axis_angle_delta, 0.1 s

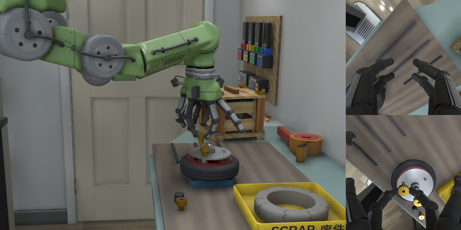R 489 41 139, 5 5 -100, 74 -67 0, 126, tips 19 -102 129, 18 103 128, -18 18 148, -18 -18 148. L 488 228 118, 0 0 -100, 72 69 0, 40, tips 18 28 147, 18 -28 146, -18 -28 146, -18 28 146. Base. Camera 275 -1089 442, 11 97 -22, 99 -11 1

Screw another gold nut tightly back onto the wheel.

right position: 0.0 0.1 -0.1; thumb: 0.0 0.0 0.0; index: 0.0 0.0 0.0; middle: 0.0 -1.1 -0.3; ring: 0.0 1.2 -0.4
left position: 0.0 0.0 0.0; gripper: 3.9; index: 0.0 0.0 0.0; middle: 0.0 0.0 0.0; ring: 0.0 0.0 0.0
base: 0.0 0.0 0.0
